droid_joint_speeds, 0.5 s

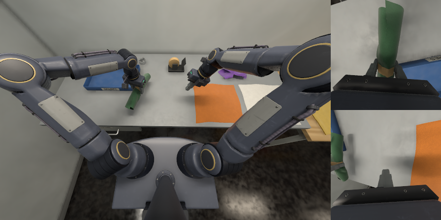R joints -6 24 -5 103 9 53 -3, 447 -133 964, 0 43 -90, -1 -90 -43, 0. L joints 26 38 50 103 -51 70 27, 452 167 935, 0 0 -100, 33 94 0, 42. Torso joints 496. Base. Head 0 63. Camera 37 0 1489, 45 0 -89, 0 -100 0

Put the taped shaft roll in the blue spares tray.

[0.00, 0.00, 0.00, 0.00, 0.00, 0.00, 0.00, 1.00, 0.18, 0.06, 0.07, -0.15, -0.06, 0.09, -0.69, 0.71, 0.001, 0.000, 0.000, 0.000, 0.00, 0.00]
